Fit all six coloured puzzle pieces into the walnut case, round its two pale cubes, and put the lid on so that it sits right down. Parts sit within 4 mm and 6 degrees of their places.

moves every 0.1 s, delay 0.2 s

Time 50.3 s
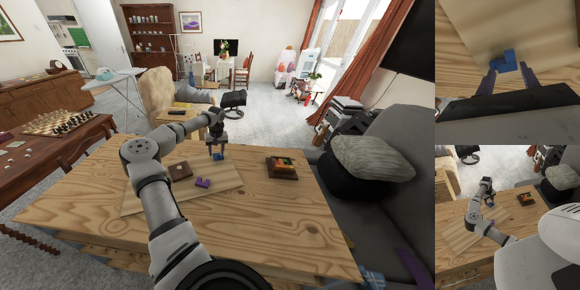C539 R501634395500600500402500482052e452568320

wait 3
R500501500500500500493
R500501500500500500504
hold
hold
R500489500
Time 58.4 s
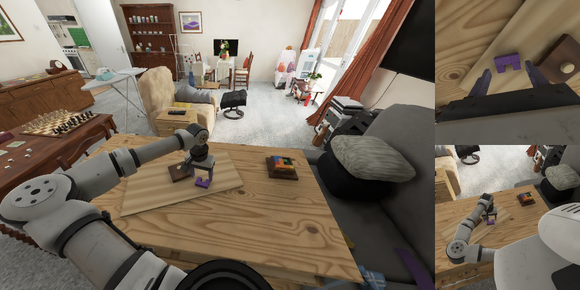C539 R485630353500600500405500530072e424565286

R501515500500500500481
R500509500
R500504500
hold
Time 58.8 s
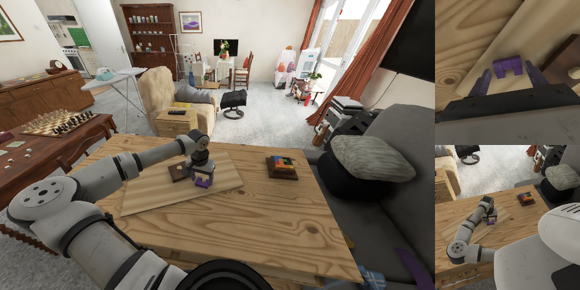C539 R485637353500600500405500530072e423568287

hold
hold
hold
R500500500500500500493
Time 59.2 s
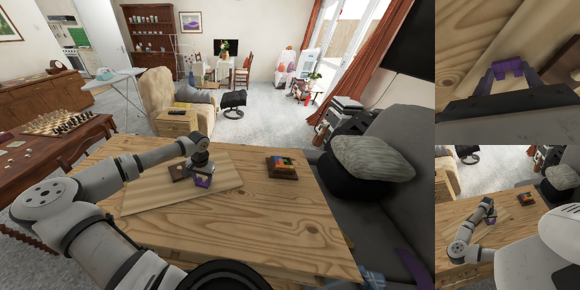C539 R485638353500600500405500530060e423568287

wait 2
R500488500
R500476501
R501466501
R503463501500498500500
R512471503500494500500
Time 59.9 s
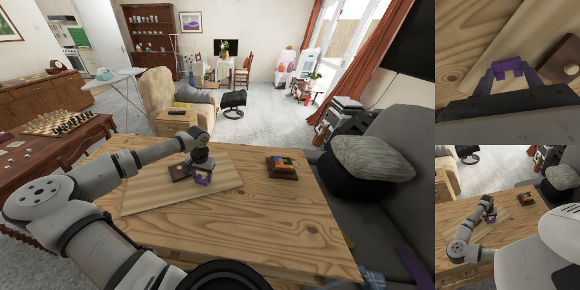C539 R485628353500600500405500531060e424564286

R523483506499489500500
R535493509500484501500
R542499511500479501500
R547501512500477500500
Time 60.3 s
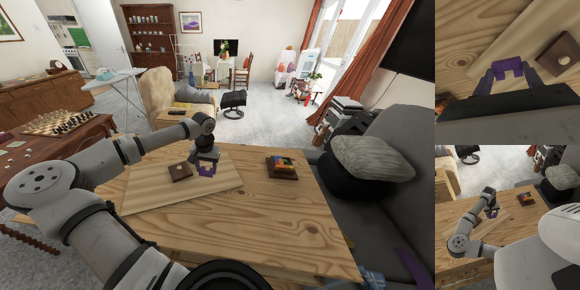C539 R495620355500600500401500515060e429557293

R549501513501476500500
R549501512501476500500
R549500512501476500500
R549501513500476500500e536499530
